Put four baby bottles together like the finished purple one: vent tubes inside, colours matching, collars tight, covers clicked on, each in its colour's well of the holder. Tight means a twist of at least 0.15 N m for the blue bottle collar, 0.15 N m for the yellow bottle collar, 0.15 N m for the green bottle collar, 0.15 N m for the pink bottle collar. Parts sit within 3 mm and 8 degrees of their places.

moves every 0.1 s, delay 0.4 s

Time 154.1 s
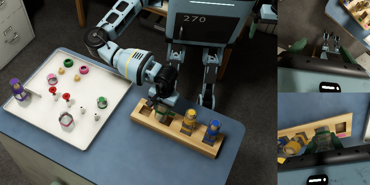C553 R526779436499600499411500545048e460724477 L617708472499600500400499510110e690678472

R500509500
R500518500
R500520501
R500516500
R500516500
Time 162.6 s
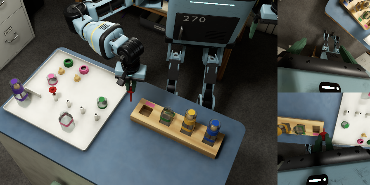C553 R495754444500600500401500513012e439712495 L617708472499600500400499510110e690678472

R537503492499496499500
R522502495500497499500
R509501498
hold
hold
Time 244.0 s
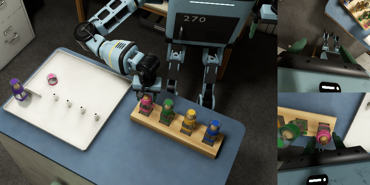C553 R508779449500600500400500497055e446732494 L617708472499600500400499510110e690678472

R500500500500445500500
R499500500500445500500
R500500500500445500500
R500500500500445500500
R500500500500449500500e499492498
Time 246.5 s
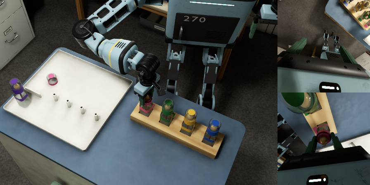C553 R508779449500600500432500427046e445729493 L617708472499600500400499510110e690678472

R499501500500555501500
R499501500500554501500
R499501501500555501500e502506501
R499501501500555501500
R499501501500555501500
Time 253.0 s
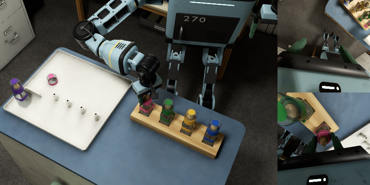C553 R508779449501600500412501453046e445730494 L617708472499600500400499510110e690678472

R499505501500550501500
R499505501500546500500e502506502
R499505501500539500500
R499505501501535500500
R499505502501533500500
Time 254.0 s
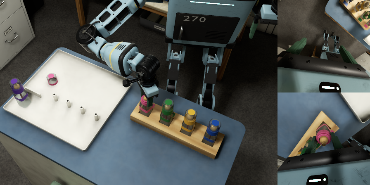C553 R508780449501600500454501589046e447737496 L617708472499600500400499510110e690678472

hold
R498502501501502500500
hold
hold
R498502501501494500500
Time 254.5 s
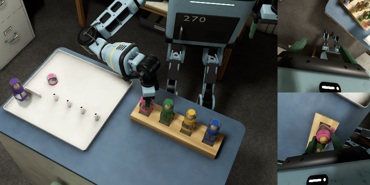C553 R508780449500600499487501599046e448739496 L617708472499600500400499510110e690678472

R499501501501487500500e497494499
R499500501501483500500
R499500500501483501512
R499499500500489501500
hold
R500500500500499500500
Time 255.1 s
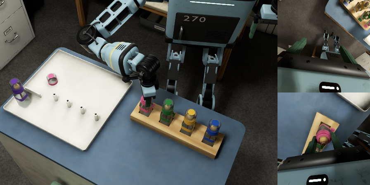C553 R508780449500600499475501597046e448738496 L617708472499600500400499510110e690678472

R500499500
R500491500
R500481500
R500473500e496482492
R498469501500499500505e492472492
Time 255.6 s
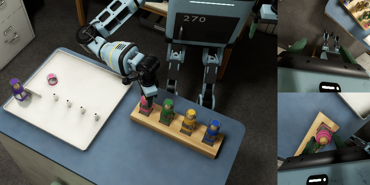C553 R508780449500600499463501593058e447737496 L617708472499600500400499510110e690678472

R484471506501497500500e485473506
R469477513501494500500e478478523
R458488518500492500500
R454498520500492500500
R453504520501493500500
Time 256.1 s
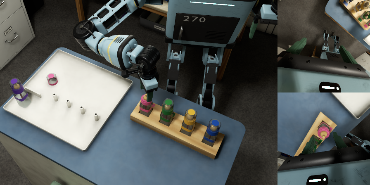C553 R506767450500600499462501592063e446730493 L617708472499600500400499510110e690678472

R453507520500492500500
R453509520500492500500
R453510521501492500500
R453511520501492500500
R454511520500493500500
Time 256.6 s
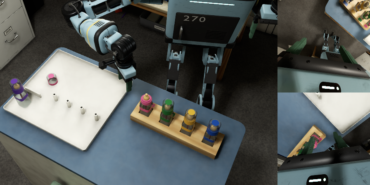C553 R483764459500600500449500586063e432720512 L617708472499600500400499510110e690678472

R454512520500493500500
R454513520500492501500
R454514520500492501500
R455514520500492500500
R455515519500492500500
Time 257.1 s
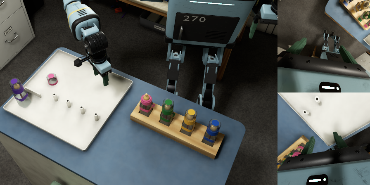C553 R457770469500600500437500578063e425708536 L617708472499600500400499510110e690678472

R456516519500492500500e502493512
R456517520501492500500
R456517519500492501500
R457520520500492501500
R457518519500492500500
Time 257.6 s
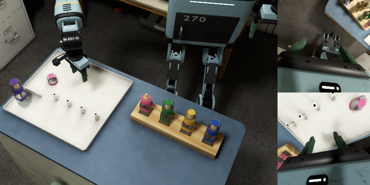C553 R432778478500600500426500567063e426697550 L617708472499600500400499509110e690678472

R457519519500492500500
R460520518500493500500
R469516513500493500500
R479512509501493501500
R490506504500495501500
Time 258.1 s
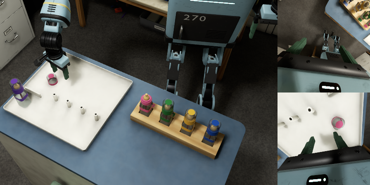C553 R407788488501600500417501556063e426695553 L617708472499600500400499510110e691677473

R497502501
hold
hold
R500514500
R500527500
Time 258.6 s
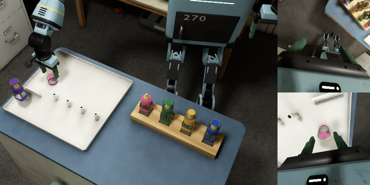C553 R395795493500600500411500546063e425699550 L617708472499600500400499510110e691677473

R501527500
R500518500
R500509500
R500503500
hold
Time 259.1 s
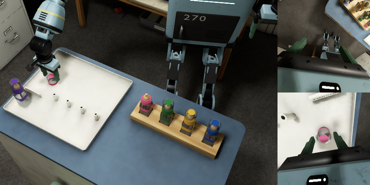C553 R395802493500600500411500546063e425701548 L617708472499600500400499510110e691677473

R500500500500500500478
hold
hold
hold
R500497500
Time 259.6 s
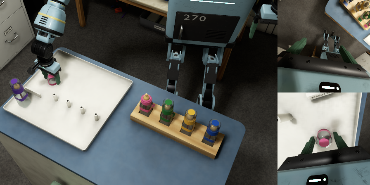C553 R394806493500600499411500546063e425704546 L617708472499600500400499510110e691677473

R501484499
R503469498500500500495
R512461495
R524460490
R533464485
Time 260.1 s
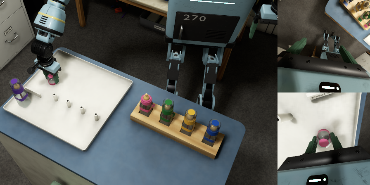C553 R395804493500600500411500546044e425704546 L617708472499600500400499510110e691677473

R538470483
R540475482
R542478481e501501502
R544479481e500505499
R545481480
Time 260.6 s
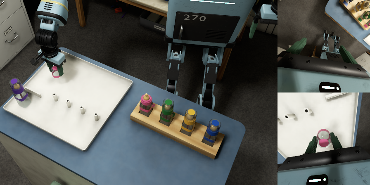C553 R406784488500600499411500546044e426694553 L617708472499600500400499510110e691677473

R544481480
R546486480
R546486479
R546487480
R546488480
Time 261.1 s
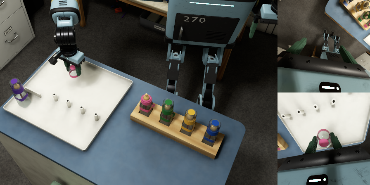C553 R430772479500600500411500546044e426694553 L617708472499600500400499510110e690678472

R547489480
R548490479e502524461
R548492479
R548492479
R548494480
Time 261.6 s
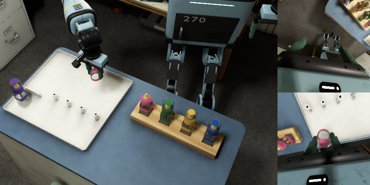C553 R456765469500600500411500546044e425704541 L617708472499600500400499510110e690678472

R548495480
R548497480499499499500
R548498479e523509453
R546500480e523500455
R537501485e519496466
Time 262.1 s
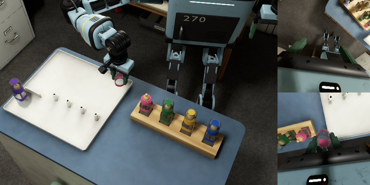C553 R483760459500600500411500545044e430717517 L617708472499600500400499510110e690678472

R525502490e514494477
R513501494e507495489
hold
hold
hold
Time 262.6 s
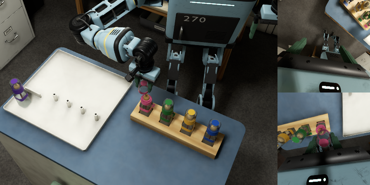C553 R506760450500600500411500545044e443722493 L617708472499600500400499510110e690678472

R499510501
R499521501500500501490
R499527501
R499525500
R499519500
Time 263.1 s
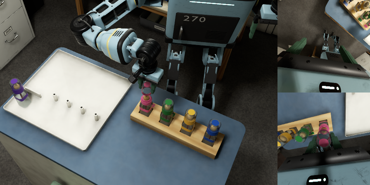C553 R508761449501600499411501545044e444720490 L617708472499600500400499510110e690678472

R500513500
R500511501
R500514501
R499517501
R498519502
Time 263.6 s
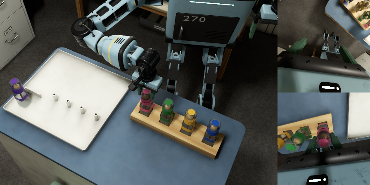C553 R507772449500600500411500545045e444726493 L617708472499600500400499510110e690678472

R498518502
R500510501
R499505501
R499499501
R500494501
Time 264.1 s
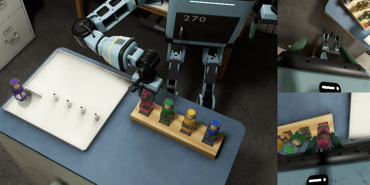C553 R508775449500600498411501545046e444727493 L617708472499600500400499510110e690678472

R500491501
R500492502
hold
hold
hold
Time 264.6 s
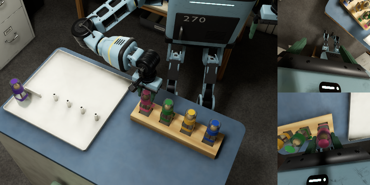C553 R508773449500600499411500545046e444727493 L617708471499600500400499510110e690678472

R500506501
R500512501501500500514
R500510501
hold
hold
R500499500
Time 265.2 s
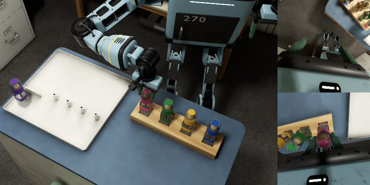C553 R508773449500600499411501545046e444726493 L617708472499600500400499510110e690678472

R500492500
R500484500
R500477500e499488495
R498472501e497485497
R486468509
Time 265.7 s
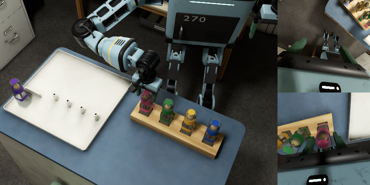C553 R508775450500600499411500545060e444727493 L617708472499600500400499510110e690678472

R473466517
R463473524
R460481528
R463489525501500500500
R470494520
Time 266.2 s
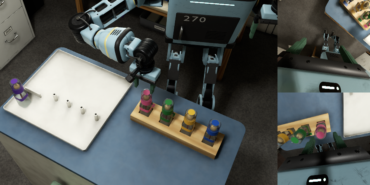C553 R503760452500600499411500545060e442721494 L617708472499600500400499510110e690678472

R483498511
hold
R500500500
hold
hold
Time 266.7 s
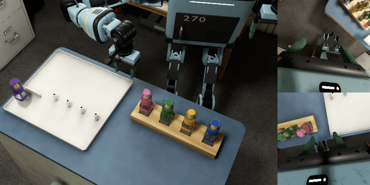C553 R484752464500600499411500545060e430712515 L617708472499600500400499510110e690678472

hold
hold
hold
hold
hold
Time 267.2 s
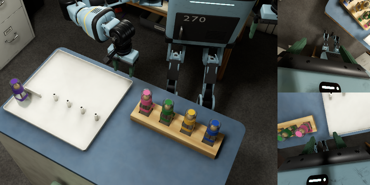C553 R484752464500600500411500545060e429712516 L617708472499600500400499510110e690678472

hold
hold
hold
hold
hold
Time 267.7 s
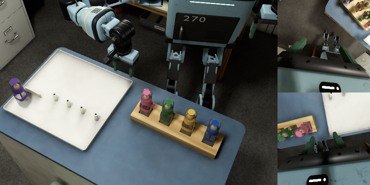C553 R484752464500600500411500545060e429712516 L617708472499600500400499510110e690678472

done
